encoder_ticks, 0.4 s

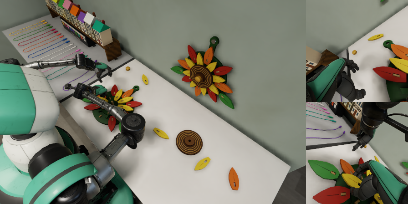R joints 86 -7 -93 96 38 -83 80, 386 232 57, 3 2 -100, 91 42 3, 31, tips 14 21 124, 24 66 125, 6 67 125, -10 42 56, -22 42 51. L joints 41 81 -38 119 53 -62 50, 506 344 68, 1 0 -100, -99 -14 -1, 59, tips 15 -9 124, 24 -83 125, 7 -83 125, -10 -40 66, -22 -39 60. Torso joints 205. Base. Camera 163 -450 855, 43 44 -79, 71 -70 0
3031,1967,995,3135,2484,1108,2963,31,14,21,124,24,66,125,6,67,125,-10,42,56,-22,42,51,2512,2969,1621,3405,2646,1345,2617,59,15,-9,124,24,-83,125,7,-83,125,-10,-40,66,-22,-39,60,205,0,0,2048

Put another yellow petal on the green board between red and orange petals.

3026,1969,992,3133,2479,1113,2964,16,16,34,122,22,59,123,6,61,123,-10,43,55,-21,42,51,2512,2970,1621,3405,2646,1345,2618,59,15,-9,124,24,-84,125,7,-83,125,-10,-40,66,-21,-39,60,205,0,0,2048
